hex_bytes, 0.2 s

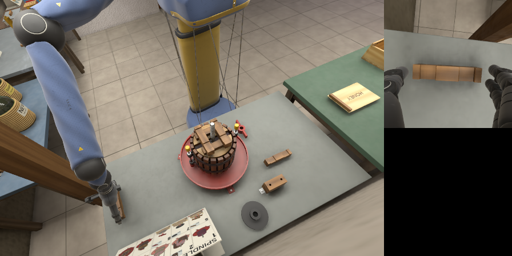R -469 857 181, -23 97 -11, -44 0 90, 151, tips 0 -87 177, 15 86 178, -15 86 178. Base. Camera 1631, -9 82 56, 99 11 0

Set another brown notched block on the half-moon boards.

7CF7FC8A5800800800030800800800800800800800800800800800800
